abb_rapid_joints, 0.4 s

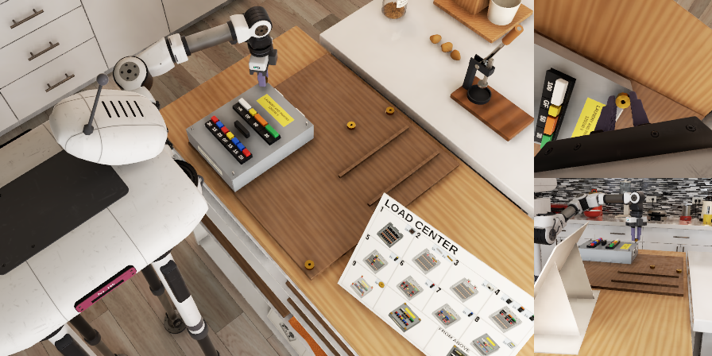R joints -79 112 82 97 67 95 -151, 685 219 104, 0 0 -100, 76 64 0, 24. Torso joints 541. Base. Camera -8 -806 1476, 30 45 -84, 78 -62 -6
MoveAbsJ [-78.6,112.5,81.9,97.2,66.6,94.6,-151.3], vmax, fine, tool0;
g_MoveTo 23.5;
Set_torso [541.4];
Set_base [0.0,0.0,0.0];

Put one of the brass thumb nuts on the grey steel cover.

MoveAbsJ [-78.7,111.9,82.6,97.8,67.3,93.8,-151.4], vmax, fine, tool0;
g_MoveTo 0.0;
Set_base [0.1,0.0,0.0];
